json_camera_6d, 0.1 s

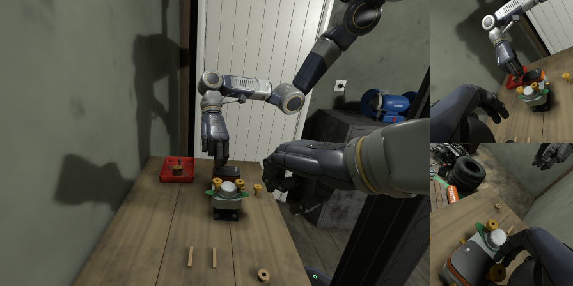R 9 50 638, -7 91 40, 22 40 -89, 29, tips 15 25 125, 24 69 126, 6 69 125, -10 40 66, -22 39 59. L 114 84 339, -22 76 61, 49 63 -61, 32, tips 15 -23 124, 24 -70 126, 7 -70 125, -10 -40 66, -21 -39 60. Base. Camera 430, 6 -92 -39
{"right": {"position": [0.009, 0.050, 0.638], "rotation": [0.973, -0.030, 0.229, 0.222, 0.402, -0.888], "gripper": 0.029, "thumb": [0.015, 0.025, 0.125], "index": [0.024, 0.069, 0.126], "middle": [0.006, 0.069, 0.125], "ring": [-0.010, 0.040, 0.066], "little": [-0.022, 0.039, 0.059]}, "left": {"position": [0.114, 0.084, 0.339], "rotation": [0.846, -0.161, 0.509, 0.485, 0.629, -0.608], "gripper": 0.032, "thumb": [0.015, -0.023, 0.124], "index": [0.024, -0.070, 0.126], "middle": [0.007, -0.070, 0.125], "ring": [-0.010, -0.040, 0.066], "little": [-0.021, -0.039, 0.060]}, "base": [0.000, 0.000, 0.000]}

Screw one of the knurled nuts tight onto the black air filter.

{"right": {"position": [0.010, 0.050, 0.637], "rotation": [0.768, -0.205, 0.606, 0.636, 0.345, -0.690], "gripper": 0.029, "thumb": [0.015, 0.025, 0.125], "index": [0.024, 0.069, 0.126], "middle": [0.006, 0.068, 0.125], "ring": [-0.010, 0.041, 0.066], "little": [-0.022, 0.040, 0.060]}, "left": {"position": [0.114, 0.084, 0.339], "rotation": [0.846, -0.161, 0.508, 0.485, 0.629, -0.608], "gripper": 0.032, "thumb": [0.016, -0.023, 0.124], "index": [0.024, -0.070, 0.125], "middle": [0.007, -0.071, 0.125], "ring": [-0.010, -0.041, 0.065], "little": [-0.021, -0.039, 0.059]}, "base": [0.000, 0.000, 0.000]}
